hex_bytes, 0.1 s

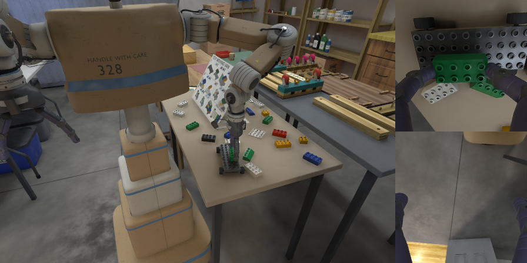R -376 297 417, 0 100 0, 92 0 40, 126, tips 0 -74 146, 0 74 147. L 124 536 682, 1 100 0, -1 0 100, 57, tips 0 36 146, 0 -37 146. Base. Camera 604, -2 54 84, 100 3 0

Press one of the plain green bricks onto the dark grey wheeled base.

8008008008008008000008008008008008008007FE8008067FB8087F1AA8800800800800800800800800800
